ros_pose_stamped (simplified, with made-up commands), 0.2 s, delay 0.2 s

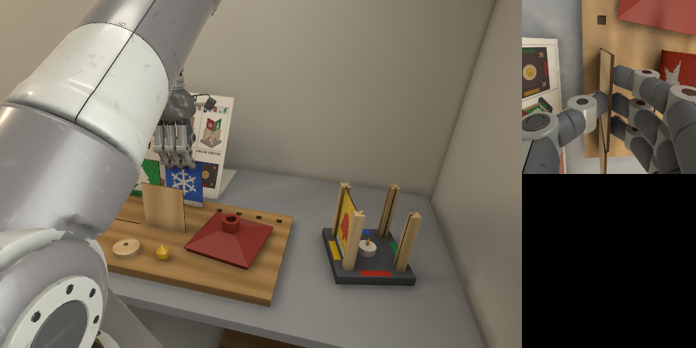R 525 442 155, -3 -17 -98, -88 -46 11, 0, tips 0 -12 176, 30 10 178, 0 9 178, -30 9 178. Camera 61 -220 537, 67 58 -46, 67 -74 5
pose: {position: {x: 0.5248, y: 0.4421, z: 0.1546}, orientation: {x: 0.855, y: -0.512, z: 0.032, w: 0.081}}
gripper: {position: 0.0000}
thumb: {thumb_x: 0.0000, thumb_y: -0.0121, thumb_z: 0.1762}
index: {index_x: 0.0303, index_y: 0.0100, index_z: 0.1780}
middle: {middle_x: 0.0000, middle_y: 0.0094, middle_z: 0.1784}
ring: {ring_x: -0.0303, ring_y: 0.0091, ring_z: 0.1784}

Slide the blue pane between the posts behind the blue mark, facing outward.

pose: {position: {x: 0.5425, y: 0.4141, z: 0.1840}, orientation: {x: 0.796, y: -0.601, z: 0.034, w: 0.067}}
gripper: {position: 0.0002}
thumb: {thumb_x: 0.0000, thumb_y: 0.0125, thumb_z: 0.1633}
index: {index_x: 0.0303, index_y: -0.0015, index_z: 0.1730}
middle: {middle_x: 0.0000, middle_y: -0.0047, middle_z: 0.1724}
ring: {ring_x: -0.0303, ring_y: -0.0037, ring_z: 0.1726}
